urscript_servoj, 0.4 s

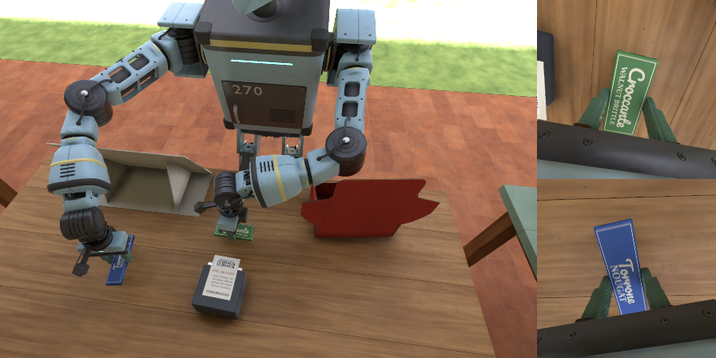R joints 103 36 -116 58 104 -65 8, 593 -359 62, 1 0 -100, 20 -98 0, 41. L joints 93 3 -100 77 80 -77 -16, 458 -46 65, 0 -1 -100, -100 4 0, 49. Torso joints 482. Base. Camera 868 117 867, -61 -8 -79, -13 99 0
servoj([1.7950, 0.6293, -2.0309, 1.0132, 1.8087, -1.1271, 0.1376]) # right
rq_move(159) # right
servoj([1.6287, 0.0506, -1.7371, 1.3471, 1.3893, -1.3418, -0.2772]) # left
rq_move(141) # left
set_torso([0.482])
set_base([0.000, 0.000, 0.0000])

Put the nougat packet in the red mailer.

servoj([2.0112, 0.7904, -2.0517, 1.4098, 1.7444, -1.2224, 0.4053]) # right
rq_move(182) # right
servoj([1.6937, 0.0859, -1.6778, 1.4477, 1.4336, -1.4220, 0.0304]) # left
rq_move(164) # left
